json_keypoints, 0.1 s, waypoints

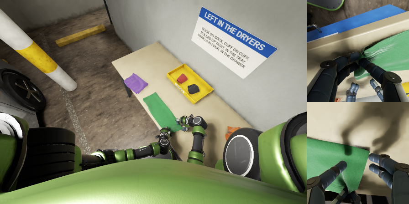R 337 -230 861, -4 8 -100, -69 -72 -3, 42, tips 0 -30 145, 12 29 146, -12 29 147. L 284 -130 850, 24 -37 -90, 96 25 15, 0, tips 0 12 146, 12 -5 147, -12 -5 147. Base. Head 0 63. Camera 94 -1 1784, 45 0 -89, 0 -100 0
{"right": {"points": [340.8, -239.6, 981.0, 358.0, -207.2, 862.5, 315.1, -252.4, 860.4], "thumb": [0.0, -30.3, 145.4], "index": [11.5, 28.9, 146.4], "middle": [-11.5, 29.2, 146.5]}, "left": {"points": [255.0, -85.6, 957.7, 293.1, -127.1, 851.3, 274.0, -132.1, 848.2], "thumb": [0.0, 11.5, 146.1], "index": [11.5, -5.2, 147.0], "middle": [-11.5, -4.9, 147.3]}, "base": [0.0, 0.0, 0.000], "head": [0.000, 1.100]}

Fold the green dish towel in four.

{"right": {"points": [340.0, -239.6, 979.5, 357.1, -207.6, 860.9, 313.2, -252.7, 859.1], "thumb": [0.0, -30.5, 145.3], "index": [11.5, 29.8, 146.0], "middle": [-11.5, 29.5, 146.6]}, "left": {"points": [255.3, -86.1, 957.2, 293.4, -127.7, 850.9, 274.3, -132.6, 847.8], "thumb": [0.0, -14.7, 132.3], "index": [11.5, 13.8, 137.1], "middle": [-11.5, 14.6, 136.7]}, "base": [0.4, -0.6, 0.001], "head": [0.001, 1.099]}
